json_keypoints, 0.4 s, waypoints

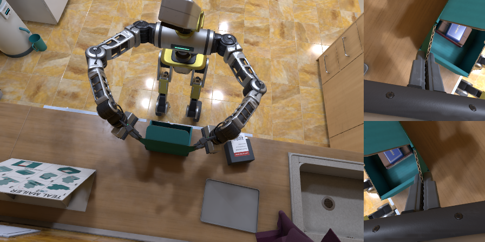R 593 -125 170, 17 50 -85, 94 -34 -1, 2. L 593 143 169, 17 -50 -85, -95 -33 1, 2. Base. Camera 866 66 1120, -37 -1 -93, -15 99 5
{"right": {"points": [572.1, -185.1, 271.5, 582.4, -121.5, 169.7, 603.3, -128.9, 169.5]}, "left": {"points": [572.7, 203.5, 270.8, 582.1, 139.7, 169.0, 603.0, 146.9, 168.8]}, "base": [0.0, 0.0, 0.000]}

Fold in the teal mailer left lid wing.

{"right": {"points": [529.7, -161.0, 270.6, 568.4, -108.5, 169.4, 582.8, -122.7, 169.5]}, "left": {"points": [531.1, 179.0, 270.2, 568.7, 126.8, 168.3, 583.2, 141.2, 168.4]}, "base": [0.1, -0.1, 0.000]}
